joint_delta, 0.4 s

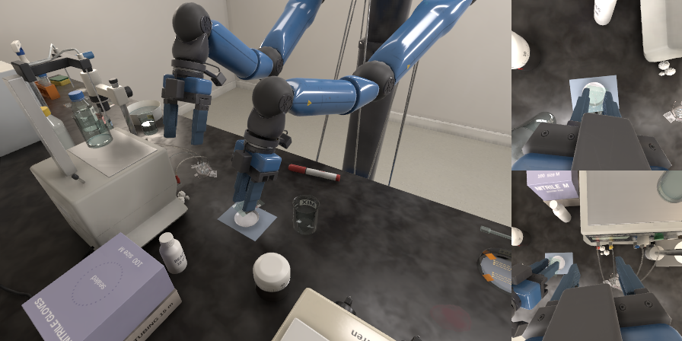R joints -6 59 67 1 -100 -2, 782 -138 170, 43 6 -90, 15 -99 0, 68. L joints -16 57 49 0 -84 0, 780 20 55, 37 -11 -92, -27 -96 0, 27. Torso joints 606. Camera 1088 324 461, -60 -52 -60, -61 79 -7

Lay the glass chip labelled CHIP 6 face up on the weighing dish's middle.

R500500501500500500500 L503506447501546497497
